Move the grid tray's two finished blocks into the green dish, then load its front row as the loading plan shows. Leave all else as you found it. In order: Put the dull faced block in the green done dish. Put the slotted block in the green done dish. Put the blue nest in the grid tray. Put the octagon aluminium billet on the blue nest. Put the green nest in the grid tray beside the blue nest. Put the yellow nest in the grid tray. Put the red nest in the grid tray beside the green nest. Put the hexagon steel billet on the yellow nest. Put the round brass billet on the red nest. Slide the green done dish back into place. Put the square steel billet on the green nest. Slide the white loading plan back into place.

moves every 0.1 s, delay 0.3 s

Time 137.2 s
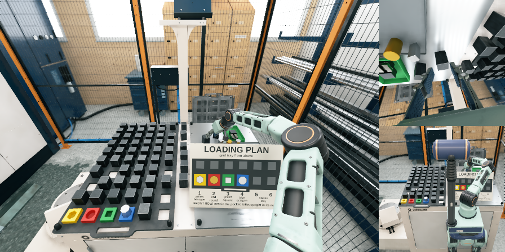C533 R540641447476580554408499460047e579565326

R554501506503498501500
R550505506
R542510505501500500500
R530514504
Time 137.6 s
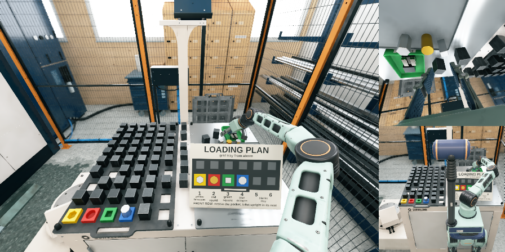C533 R564639450472577557410500457047e588574323

R517514502501500499500
R506511501
R501505501
hold
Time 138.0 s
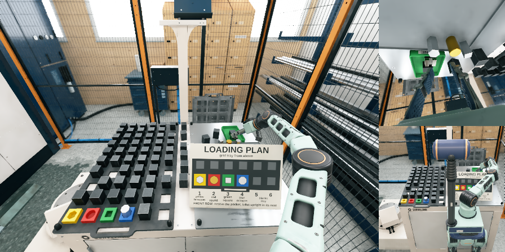C533 R583643451471576558411500455047e588584324

hold
hold
hold
Re498495502
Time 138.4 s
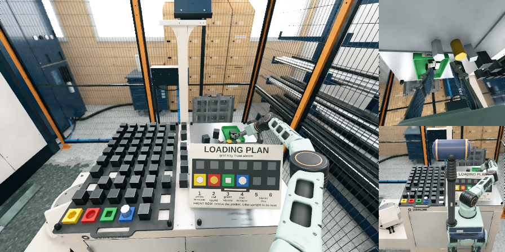C533 R584646452471576559411501455047e588586325

Re496489501
R500500500e495488503
Re493486503
Re491485504
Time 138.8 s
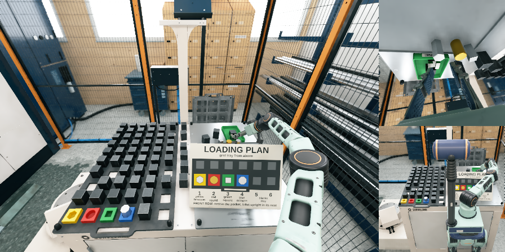C533 R584646452471576559411501455047e588585325

Re491488505
R500501500e491490504
Re490490505
Re488490506
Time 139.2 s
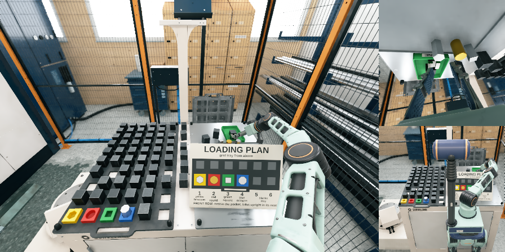C533 R584646452471576559411501455047e585579326

Re488491506
Re488493506
Re488493506
Re488495506
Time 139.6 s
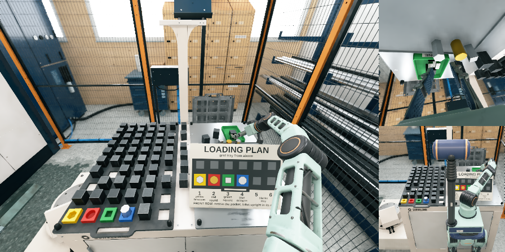C533 R584646452471576559411501455047e580574328

R500500500
R501500500
hold
hold
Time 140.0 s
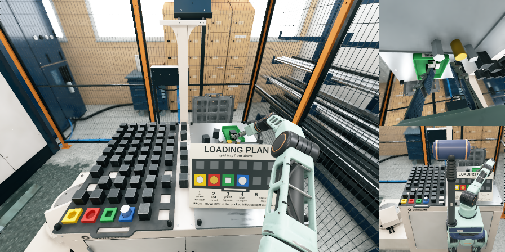C533 R584646452471576559411501455047e575571331

hold
R500502496499501500500
R501505493
R502511494499500500500
R501516497499500500500
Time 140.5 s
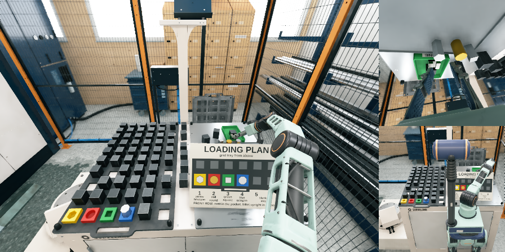C533 R584646452471576559411501455047e575571331

R500520499
R499520499
R500516500
R500511500
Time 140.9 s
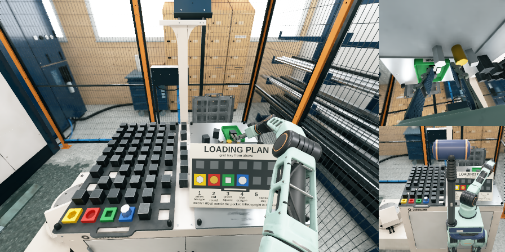C533 R585650450472576558410500456047e576571330

R500506500
hold
hold
R500500500499500500473
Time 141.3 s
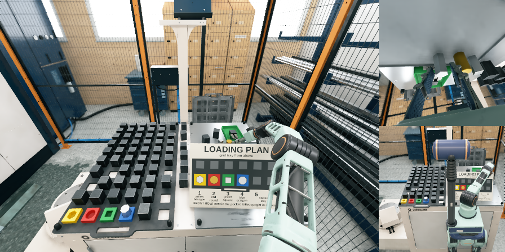C533 R585658449472577558410500456047e576575331

hold
R500500500500500500500
hold
hold
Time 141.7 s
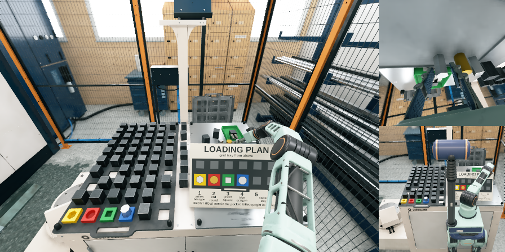C533 R585658450472577557410500456042e576576331

hold
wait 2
R500494500
R500487500e497491500
R498473499e495480499
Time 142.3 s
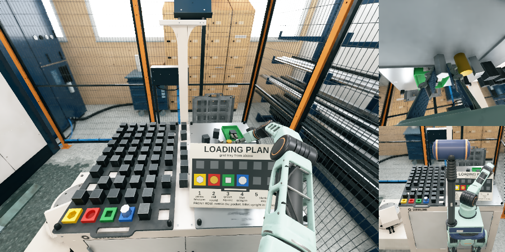C533 R585658449472577557410500456029e576576331

R495462498
R489454494500501500500
R482452491
R472454487500501500500
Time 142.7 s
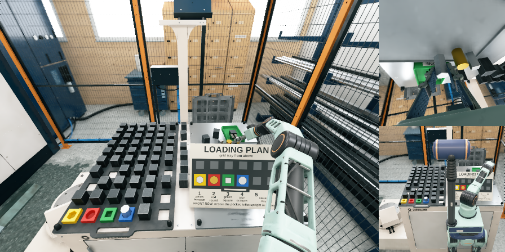C533 R584651449472577557410500456029e575572331

R465461483500502500500
R460468481500502500500
R456473480499501500500
R454479479498502500500
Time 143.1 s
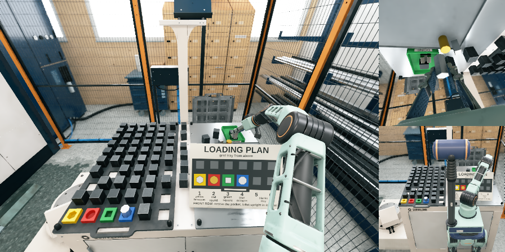C533 R574632445473577558409500458029e570553325

R454484478497502500500
R453488477496502499500
R452490477495502498500
R452493477495503498500
